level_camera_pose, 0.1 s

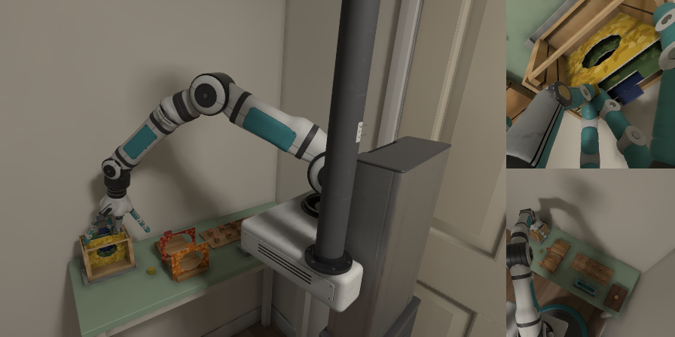R -463 570 909, -20 97 11, -52 -20 83, 0, tips 0 -6 146, 89 -29 145, 5 5 150, -6 6 147, -100 -32 140. Camera 711, 1 34 94, 100 -2 0
R384643477480597511448480583000t500500500i500500500m500500500r500500500l500500500

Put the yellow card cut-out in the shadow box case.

Rt500499500i501499500m500500499r499500500
